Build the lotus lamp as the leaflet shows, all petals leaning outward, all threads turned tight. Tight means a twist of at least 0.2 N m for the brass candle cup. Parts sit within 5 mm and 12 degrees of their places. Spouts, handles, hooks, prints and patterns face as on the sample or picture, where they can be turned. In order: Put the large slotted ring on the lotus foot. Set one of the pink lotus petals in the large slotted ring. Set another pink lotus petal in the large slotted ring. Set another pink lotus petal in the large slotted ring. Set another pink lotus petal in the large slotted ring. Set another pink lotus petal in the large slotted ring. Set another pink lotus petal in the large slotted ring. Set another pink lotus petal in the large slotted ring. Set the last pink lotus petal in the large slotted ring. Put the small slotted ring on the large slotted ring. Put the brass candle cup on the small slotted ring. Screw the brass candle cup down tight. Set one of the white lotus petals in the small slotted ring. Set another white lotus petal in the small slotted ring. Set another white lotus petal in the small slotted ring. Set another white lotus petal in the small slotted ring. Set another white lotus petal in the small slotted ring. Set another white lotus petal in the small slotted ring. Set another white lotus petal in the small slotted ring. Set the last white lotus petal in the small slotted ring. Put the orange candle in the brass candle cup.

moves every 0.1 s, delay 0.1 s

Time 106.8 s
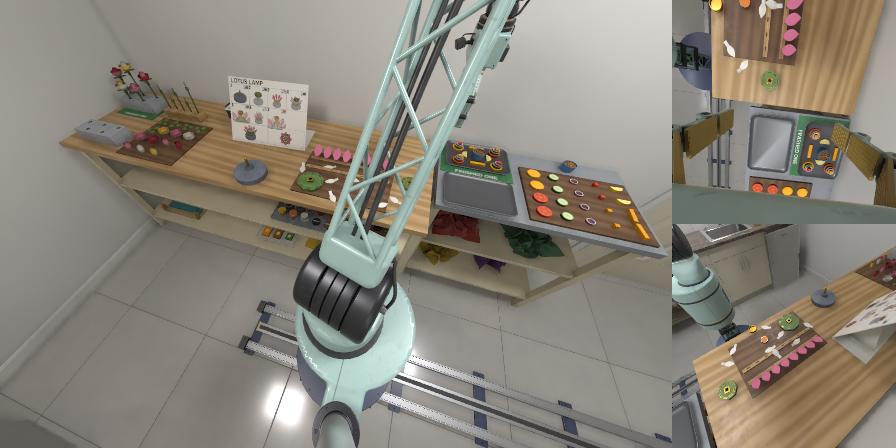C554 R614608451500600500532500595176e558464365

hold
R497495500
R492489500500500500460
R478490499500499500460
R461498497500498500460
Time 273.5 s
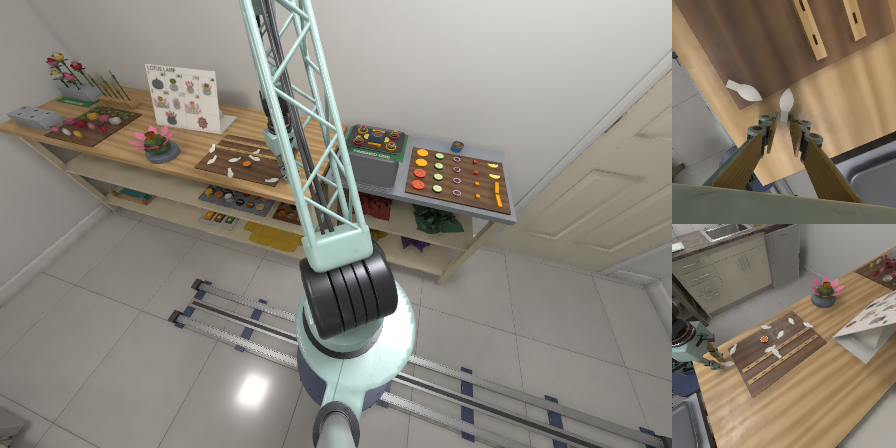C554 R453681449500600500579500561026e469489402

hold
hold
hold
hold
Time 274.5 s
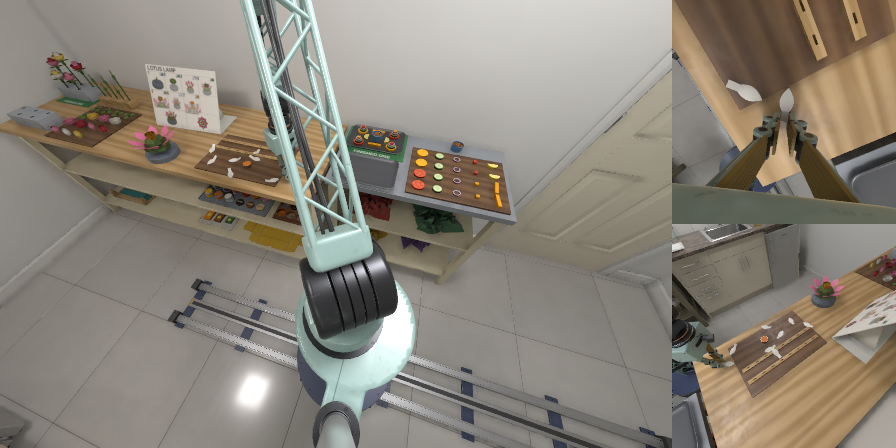C554 R453680449499600500579500561013e469488401

R495477503500493500500
R489473509500486500500
R477475518500475499500
R467483526500465499500
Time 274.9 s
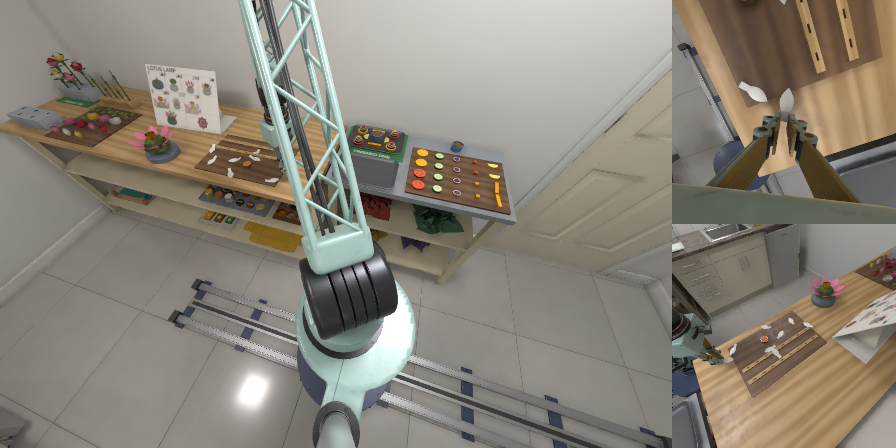C554 R448669453499600500565500576013e468483396

R459492531500459500500
R458499532500457501500
R462509529501462501500
R471518522501470502500
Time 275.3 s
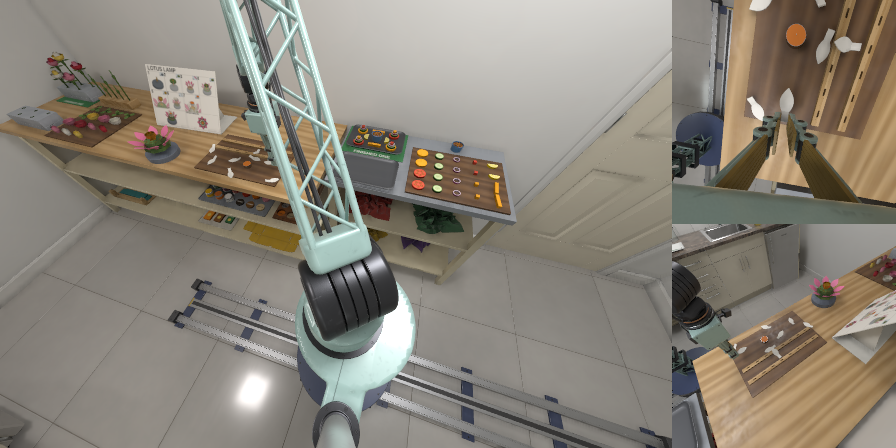C554 R432668466501600498512502599013e460491400

R483524513502482502500
R493524506502492502500
R499519501
R501512500
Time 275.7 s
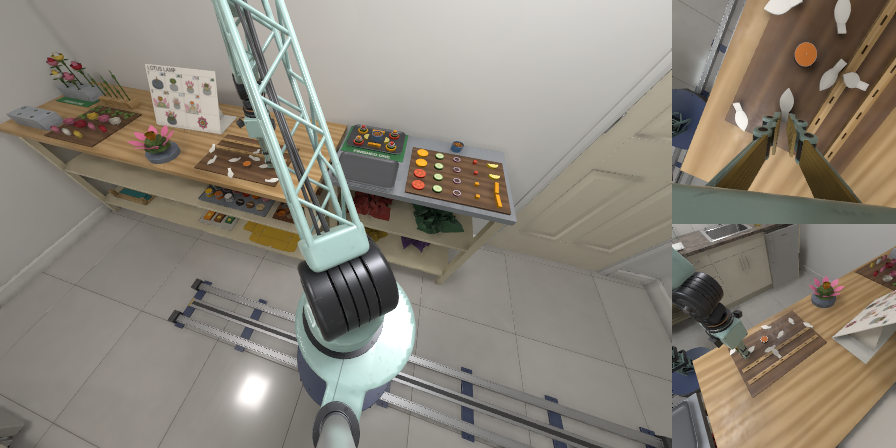C554 R427678469500600500495500600013e456498405

R501506499
hold
R500500500
hold
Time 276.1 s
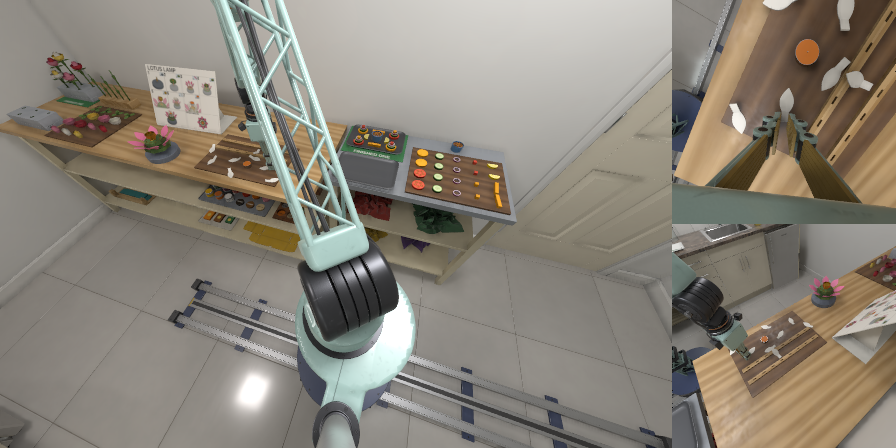C554 R427679469499600500495500600013e456499406

hold
hold
R500500500500500500513
hold
hold
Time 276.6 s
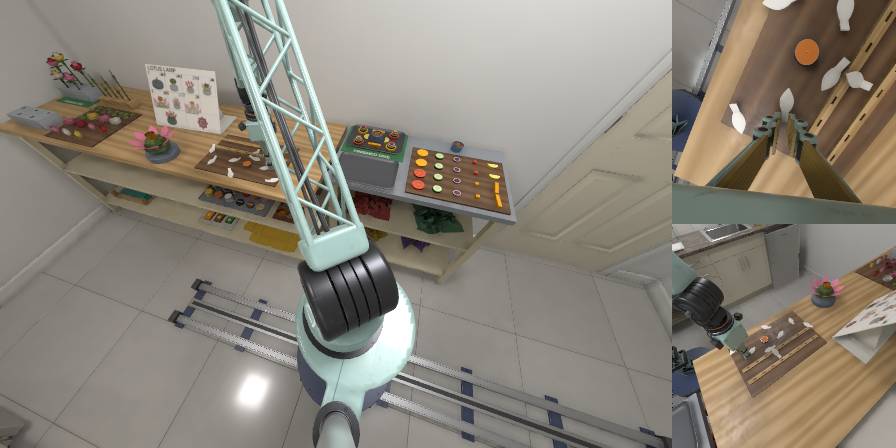C554 R427679469499600500495500600016e456499406

hold
hold
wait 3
R500496500
R500487500
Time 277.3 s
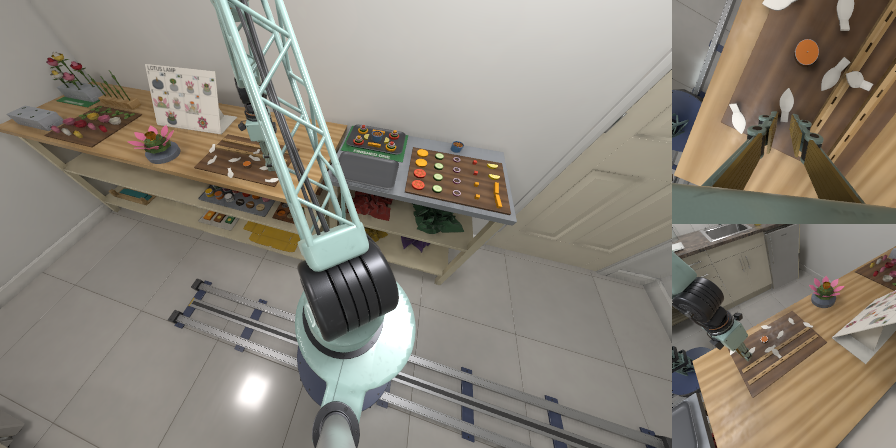C554 R427678469500600500495500600026e456498405

R500479499498503500514
R501476499494509499500
R502479499488518498500
R502484499482528497500
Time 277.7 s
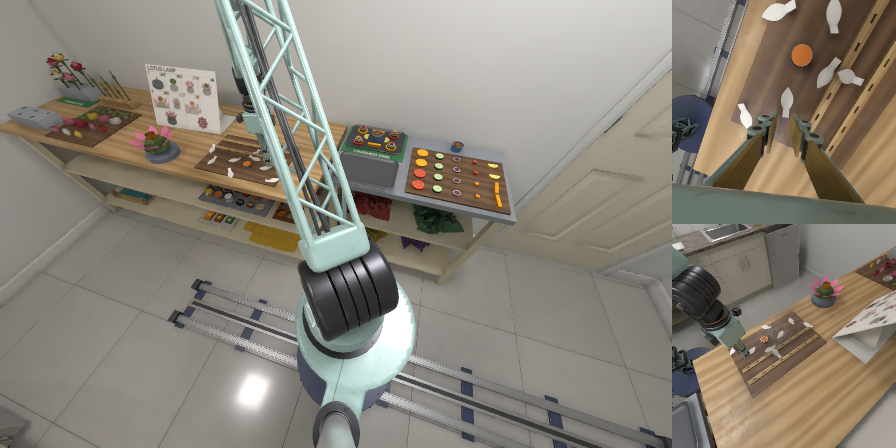C554 R428669469500600492508508599038e458496404

R503491497478534496500
R503496495476535496500
R504497494476536497500
R505498494476536497500
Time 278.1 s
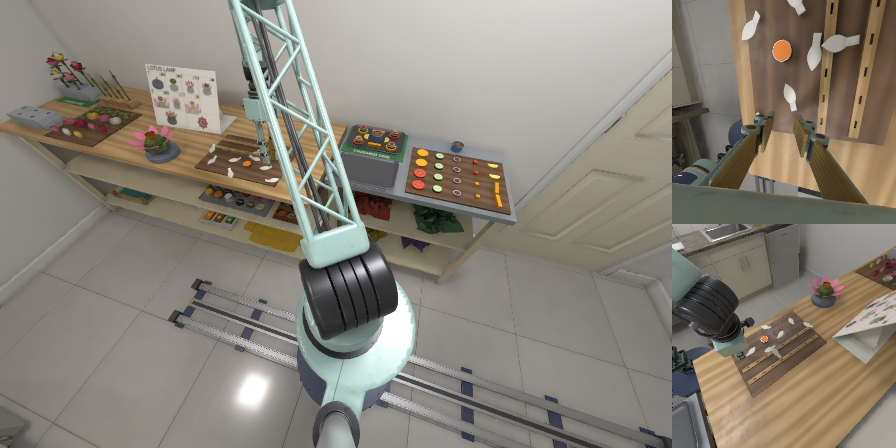C554 R429666467494593463555534576040e463508415

R506499492476536497500
R507500492475536497500
R507500491475536498500
R507501490476536498500
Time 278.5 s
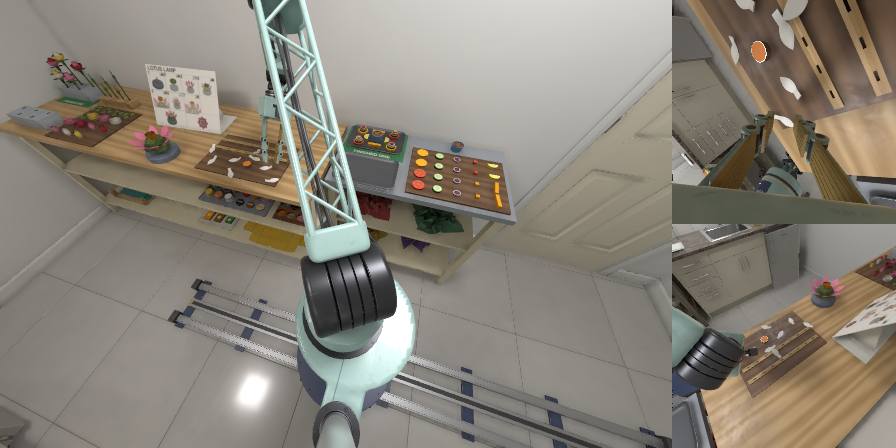C554 R432665463471576441586547518040e474520426

R507501489476536498500
R508501489476537498500
R509503488476537497500
R508502487477537497500
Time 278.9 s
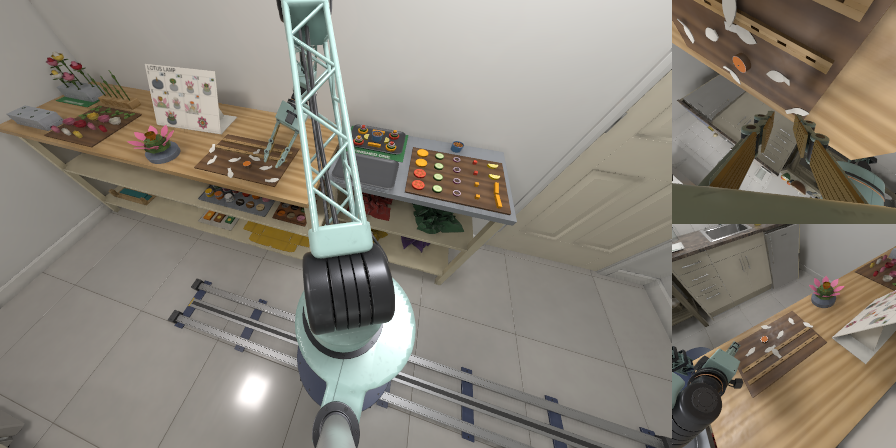C554 R435666459446560441584541465040e490525432

R507502487477536497500
R507503486477536497500
R506506486478534497500
R504509487479532497500
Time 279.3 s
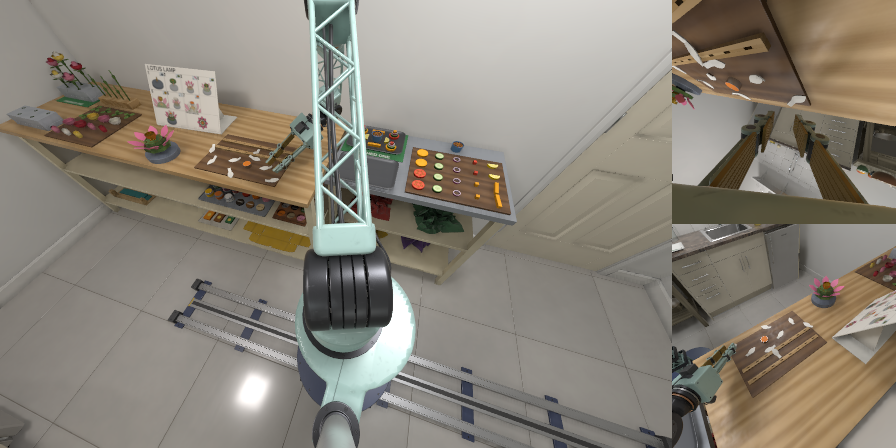C554 R437667453422546458555519418040e504524433

R503512490483526497500
R501513493489516498500
R500510496495508498500
R499506499
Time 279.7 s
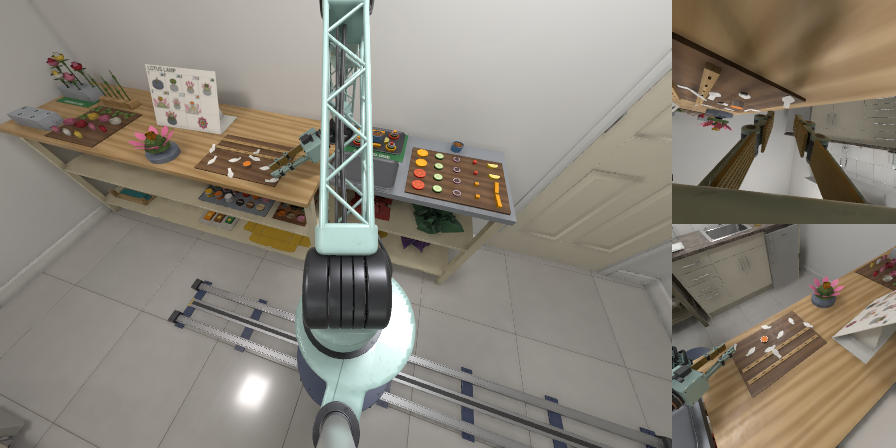C554 R438672449413542474529501404040e510525433

hold
hold
hold
hold
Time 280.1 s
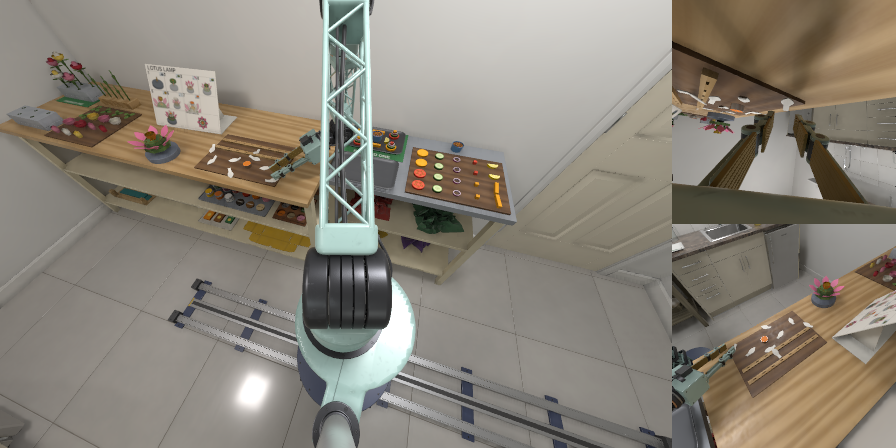C554 R437672450414543473530501405040e510525433

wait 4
R499500500
hold
R499500500
hold
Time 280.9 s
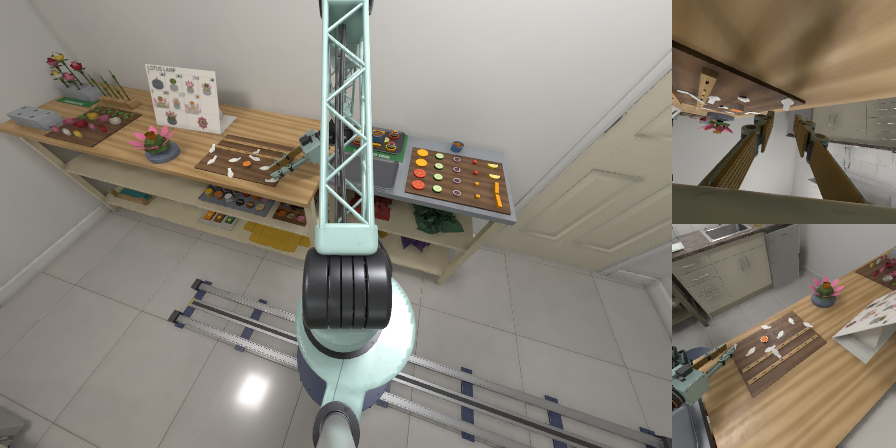C554 R437672450414543473530501405040e509524433

hold
R498505499
R497510498
R496514498
R497513498
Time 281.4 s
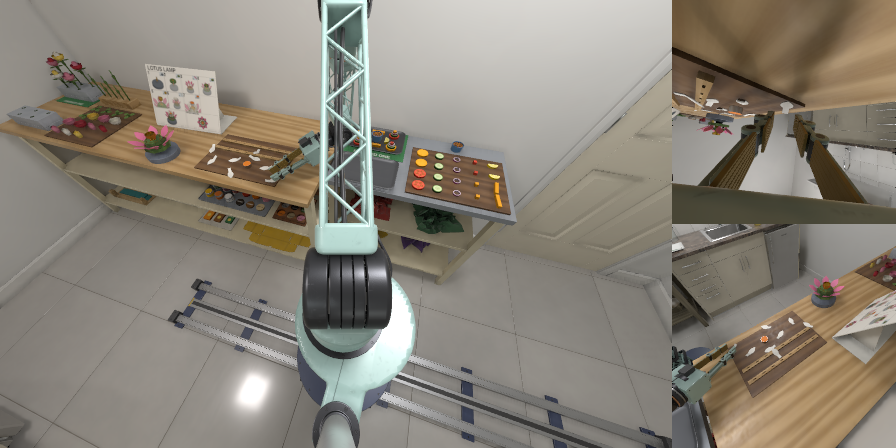C554 R436675449414543473530501405040e509527434

R498511498
R499508499
R499504500
hold
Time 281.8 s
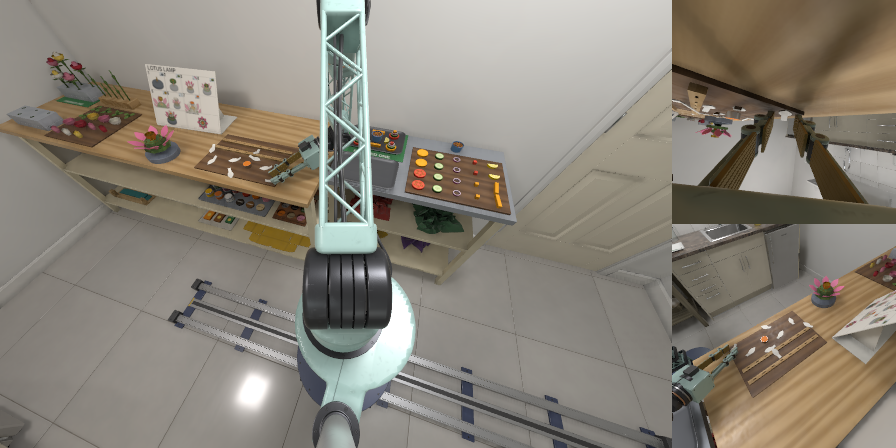C554 R435679449414542473530501405040e508530436

hold
hold
R500502500501500500460
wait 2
R499502501501500499500
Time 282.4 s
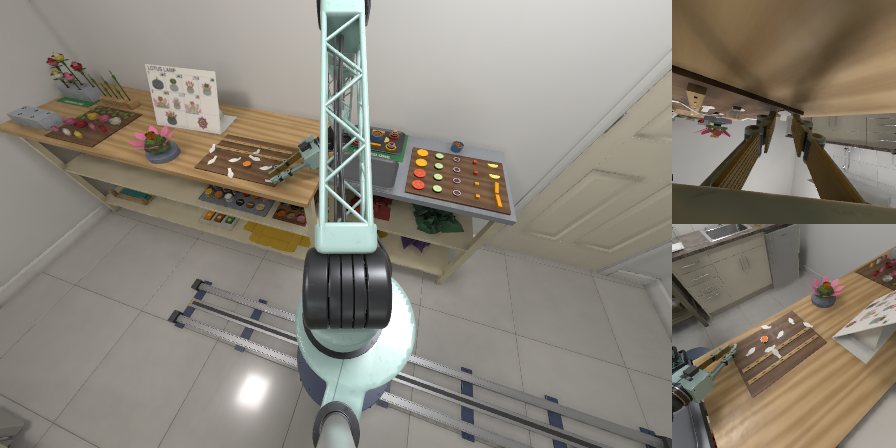C554 R435679449414542472531501405026e508531436

hold
hold
hold
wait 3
R499493501
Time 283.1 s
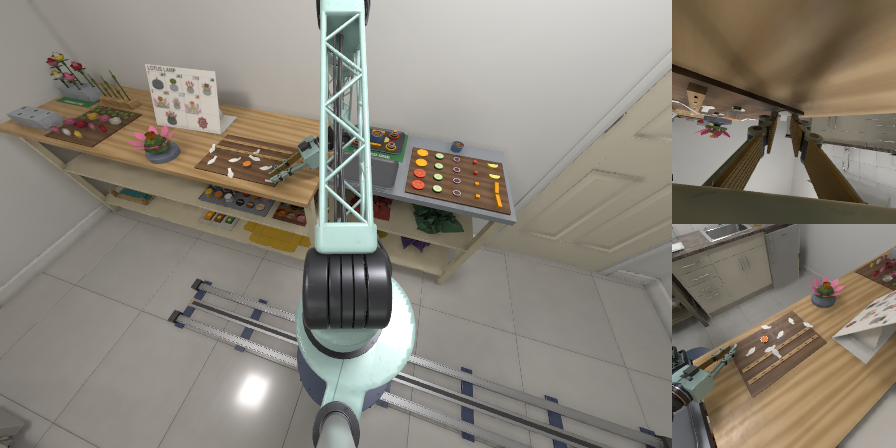C554 R435679449414543473531501405025e508530436

R496485502501500500500
R486477504504497499500
R475475508507493498500
R466477510510490496500
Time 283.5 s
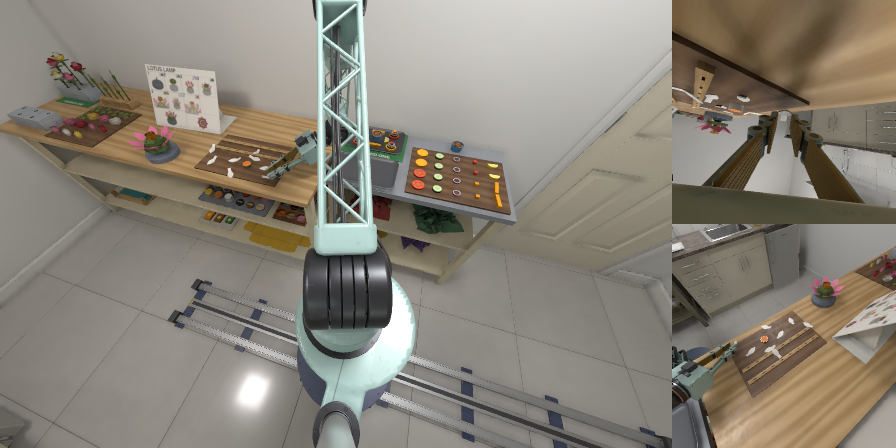C554 R430671450416545471535506406025e503522432

R464482511513489495500
R466487510514490495500
R470489509514490495500
R473490508514490494500
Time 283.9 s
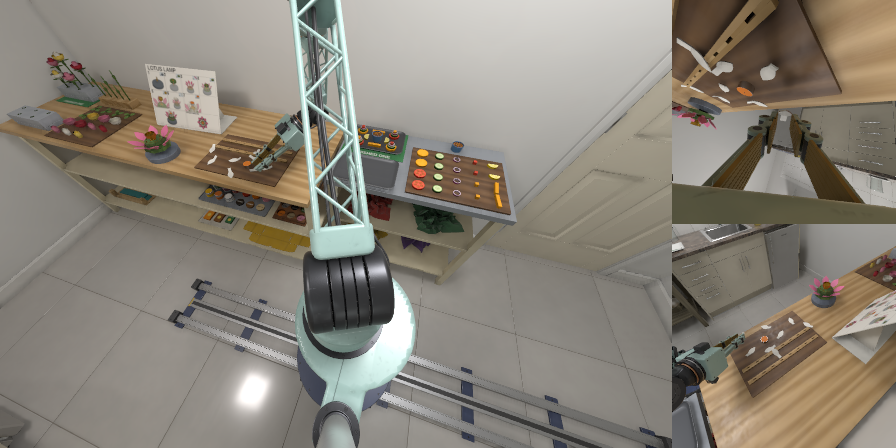C554 R416664455425557467551519416025e488513425

R474491508514490493500
R474491507514490493500
R474492507514490493500
R474492507515490493500
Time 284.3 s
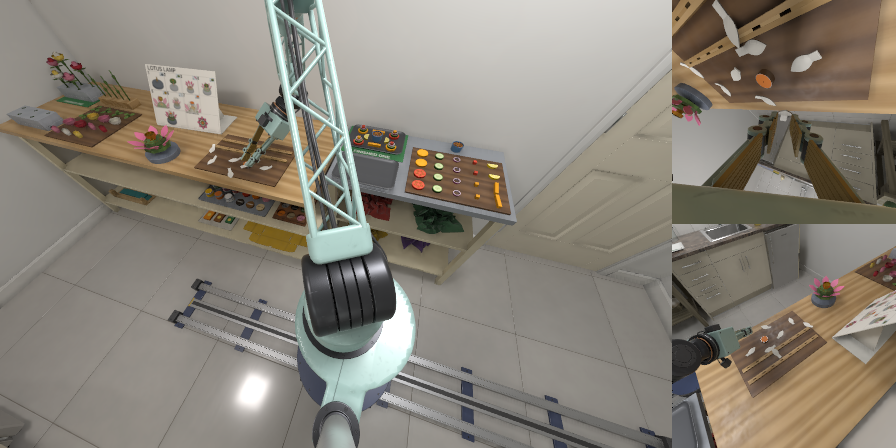C554 R405661458436571469566528430025e475505417

R474493507515490493500
R474492507515490494500
R473492507515490494500
R472493507515490494500
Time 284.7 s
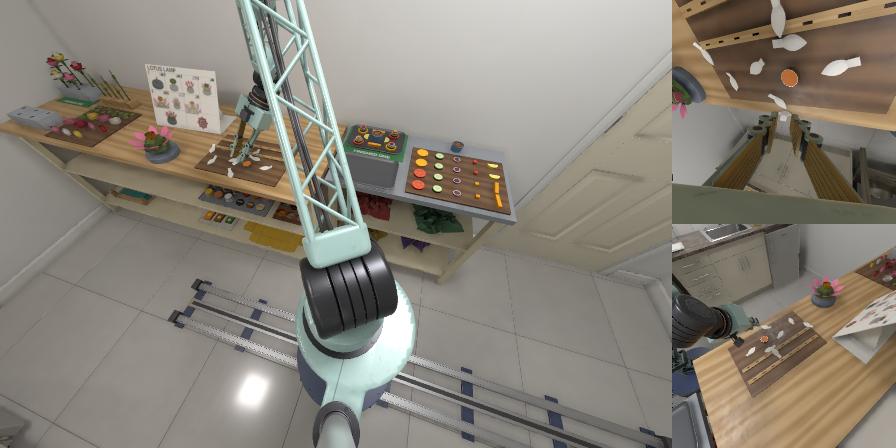C554 R394658461448582475578534448025e464499409

R471493507516490494500
R472493506516490495500
R472493506516490495500
R471493507515490496500
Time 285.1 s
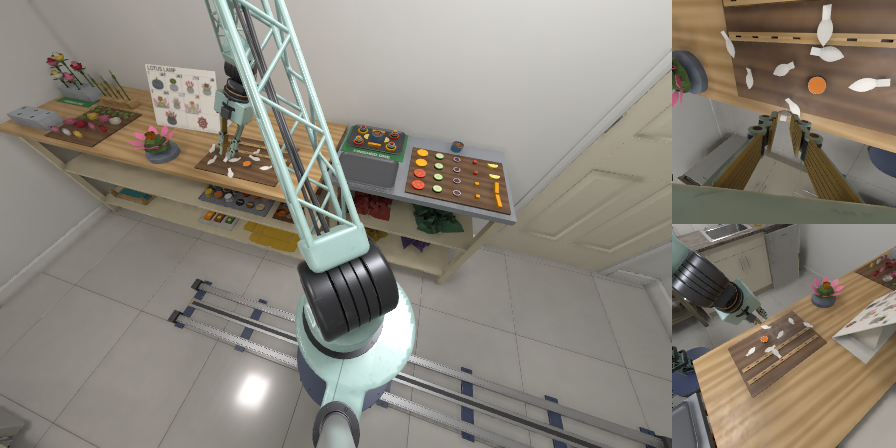C554 R382655464458590487588537469025e453494401

R470493507515490496500
R470494507516490496500
R469494506516490496500
R469495506516490497500
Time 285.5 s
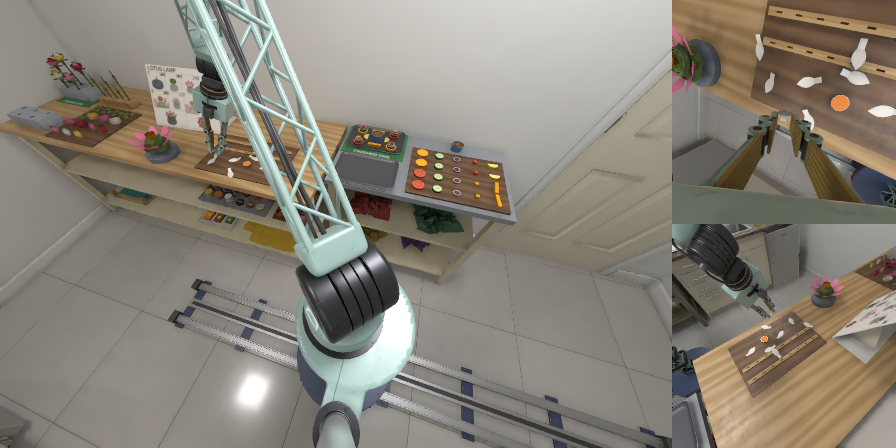C554 R368652468465594502594535493025e444492393

R469495507516490497500
R469494508516489498500
R468494508516489498500
R468495508516490499500
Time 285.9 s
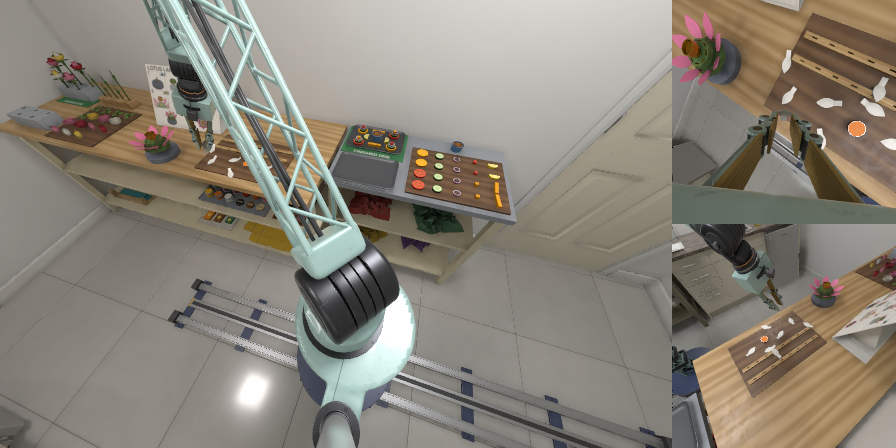C554 R356650471467593515594531514025e435492387

R467495507516490499500
R467495508516489499500
R467495508516489500500
R467496509516489500500
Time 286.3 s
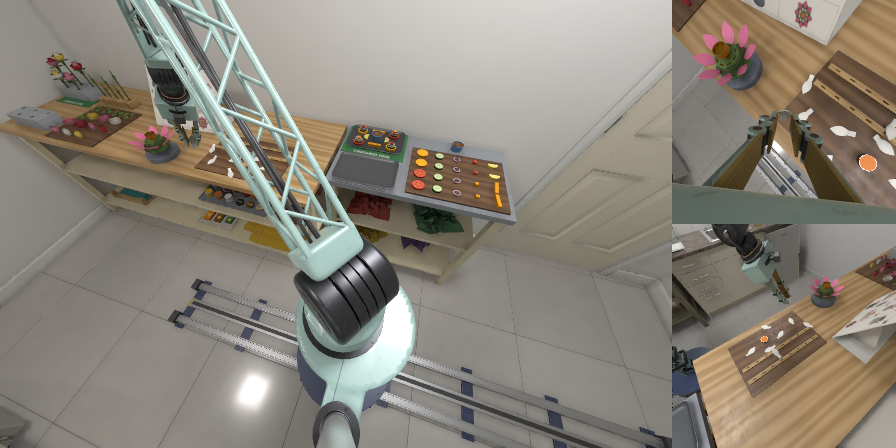C554 R340647475465588531590522537025e428493382

R466496509516489501500
R466497509516488501500
R466498510516488502500
R465498510515488503500
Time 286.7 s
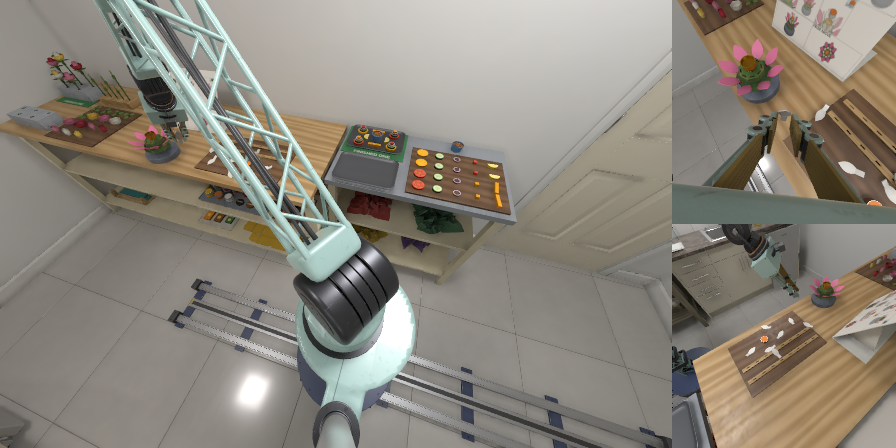C554 R328646478460581542583513554025e421496380

R464498511515489503500
R461498511515488503500
R457499512514488504500
R454502513513490505500
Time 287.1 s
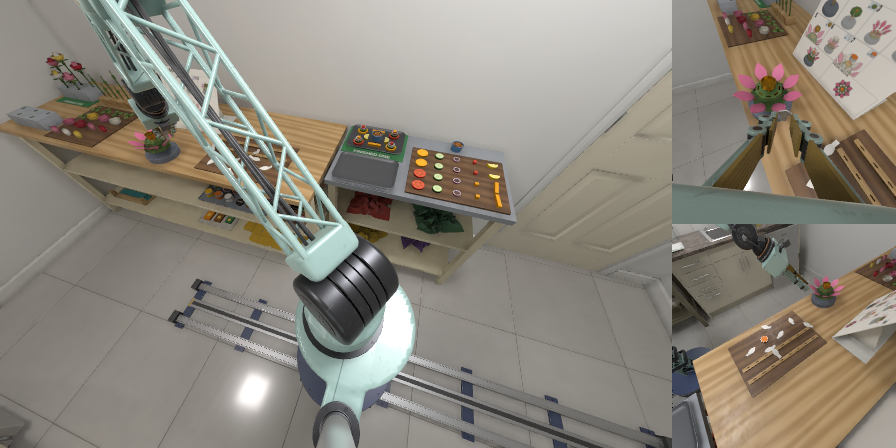C554 R311644483450571550572503569025e414503381

R453505515511491506500
R461512513508494505500
R472518510505497504500
R485519506
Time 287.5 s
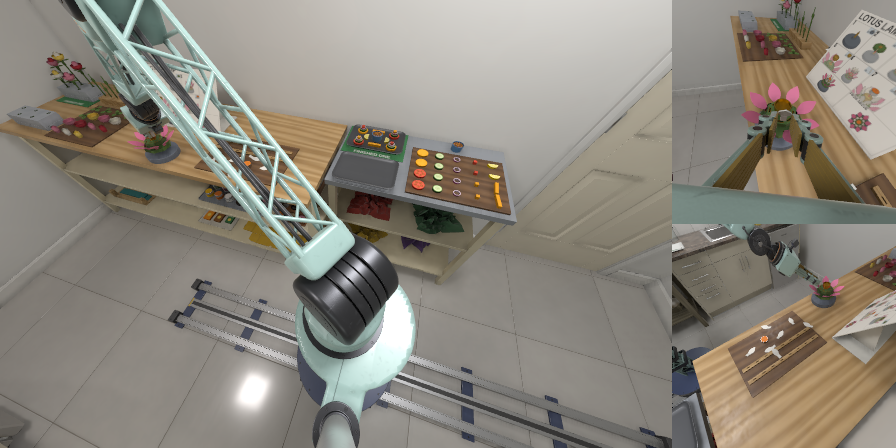C554 R294648488442563552566499575025e406515384

R496517503
R502510501500500501500
hold
hold
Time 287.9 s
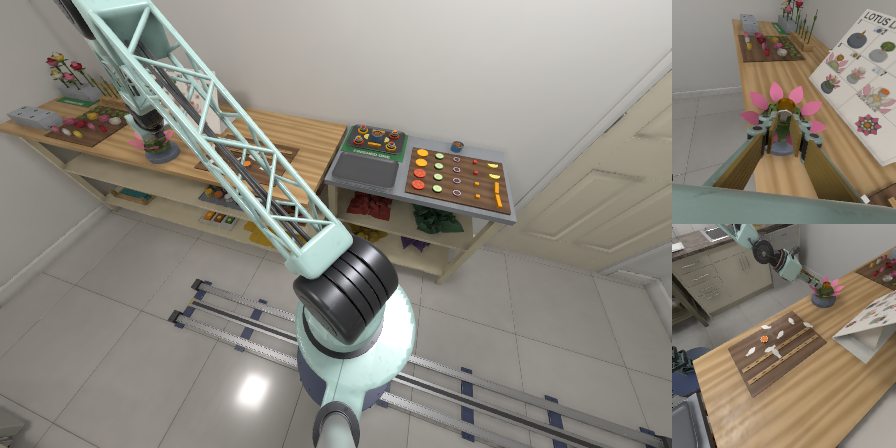C554 R293652489441561552565499576025e405519386

hold
hold
hold
hold
R500501501500499500500
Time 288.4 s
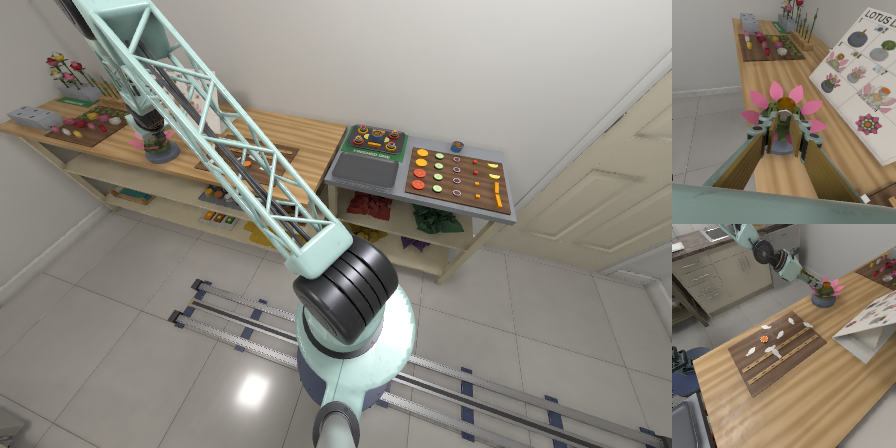C554 R293653489441561552565499576025e405519386

R500503501501498499500
R501504501
R500505500501499499500
R500505500
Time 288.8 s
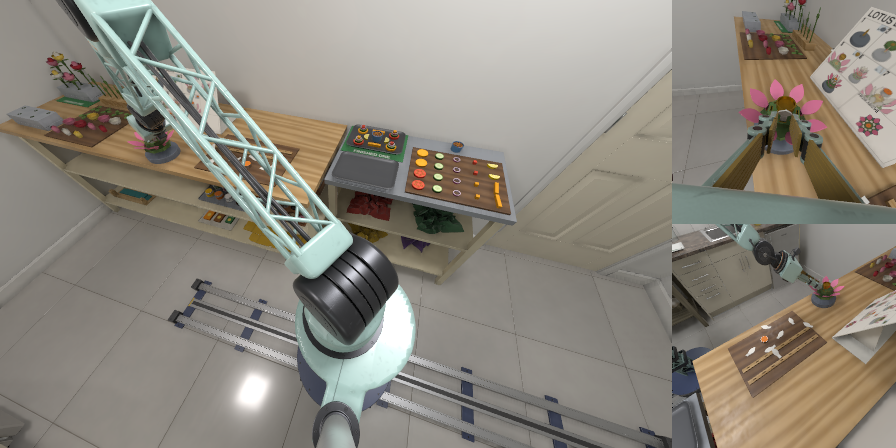C554 R293654489441562552564497577025e405520387

R500505500
R500504500
R500504500
R500505500
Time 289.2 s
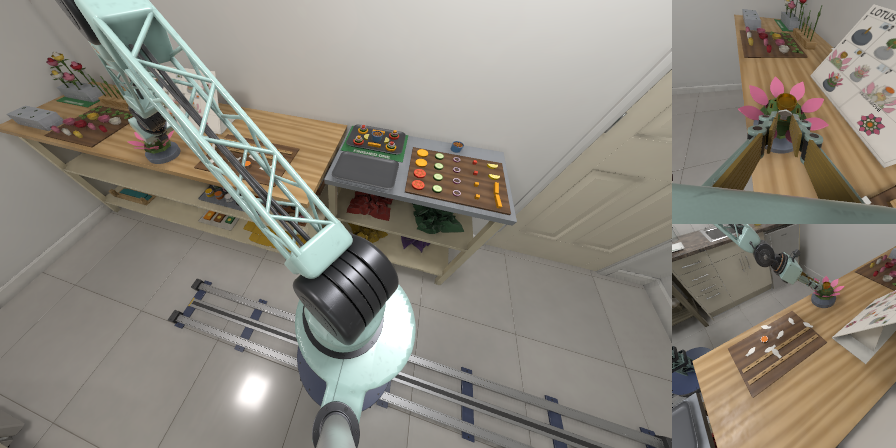C554 R293656489441562552564497577025e404521387

R500504500
R500503500
hold
hold
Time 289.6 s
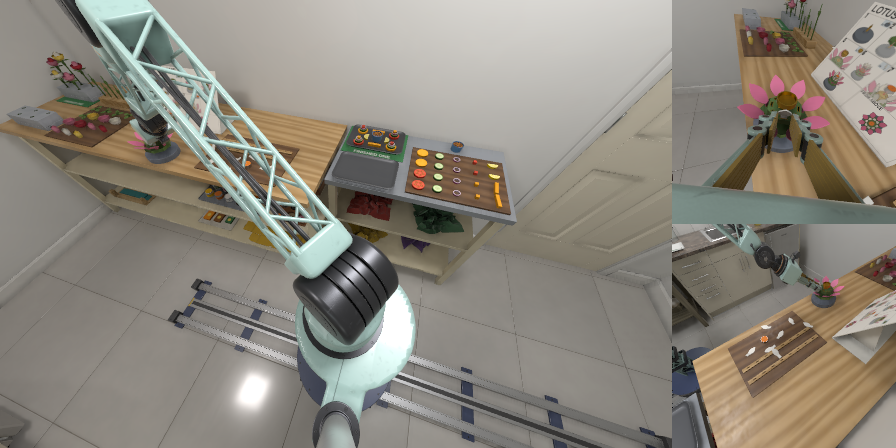C554 R293657489440561552564497577025e404522388

hold
R500501500
hold
R500502500
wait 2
R500502500500500499510
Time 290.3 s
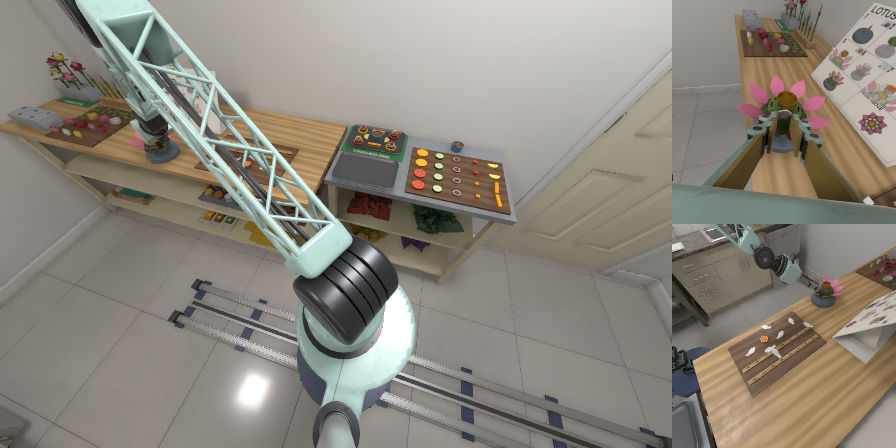C554 R293657489440561552564497577025e404522388

R500502500500500499507
hold
hold
hold
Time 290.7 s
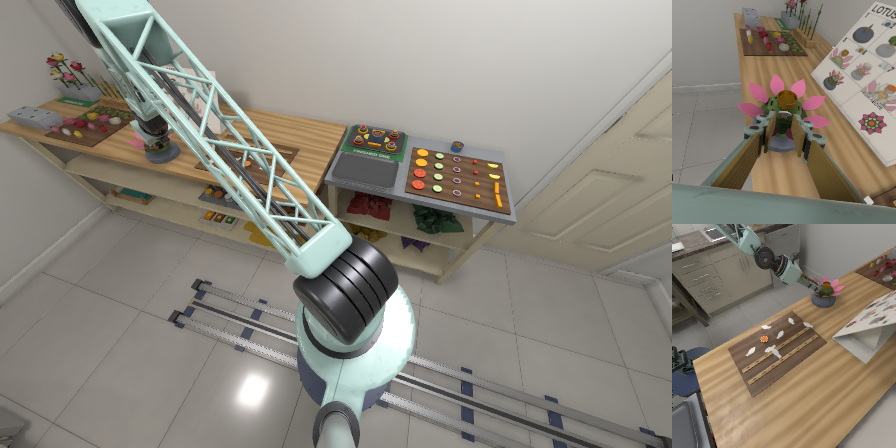C554 R293658489441562552564496577033e404522388

R500499500
hold
hold
R502497498
R506491495
